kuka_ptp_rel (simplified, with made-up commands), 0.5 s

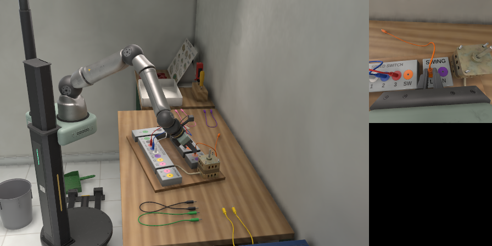R joints 58 55 -38 89 91 55 -113, 239 -645 945, 56 -32 -77, -50 -87 0, 11. Torso joints 580. Base. Camera -995 -1537 1805, 71 55 -43, 63 -78 5

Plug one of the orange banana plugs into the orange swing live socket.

PTP_REL {A1 0.55, A2 1.34, A3 0.85, A4 -0.26, A5 1.18, A6 -0.52, A7 -1.30}
GRIP(0.4)
